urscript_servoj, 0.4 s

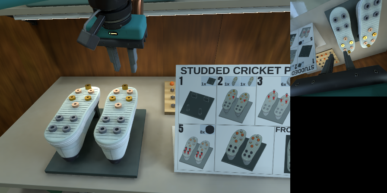R joints 43 -12 99 8 76 -19, 471 -342 293, 31 -10 -95, 41 91 4, 31. Base. Camera 53 -308 478, 82 -15 -55, -21 -98 -5
servoj([0.7539, -0.2105, 1.7276, 0.1438, 1.3219, -0.3392])
rq_move(184)
set_base([0.000, 0.000, 0.0000])

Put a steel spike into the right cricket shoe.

servoj([0.6787, -0.2820, 1.8710, 0.1978, 1.0866, -0.1059])
